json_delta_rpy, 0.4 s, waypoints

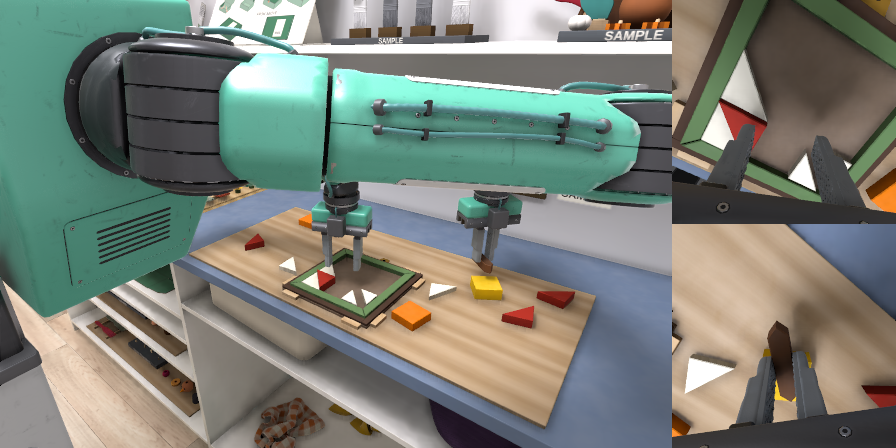R 632 -342 75, 0 0 -100, 73 -68 0, 16. L 452 -119 67, 0 0 -100, 33 -94 0, 50. Base. Camera -138 -569 484, 72 57 -41, 61 -79 -2

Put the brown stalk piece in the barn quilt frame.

{"right": {"position": {"x": -118.4, "y": 90.3, "z": -1.7}, "rotation": {"roll": 0.1, "pitch": 0.3, "yaw": -1.1}, "grip": 0.08}, "left": {"position": {"x": -11.8, "y": 121.8, "z": -13.4}, "rotation": {"roll": 0.3, "pitch": -0.2, "yaw": 22.4}}}
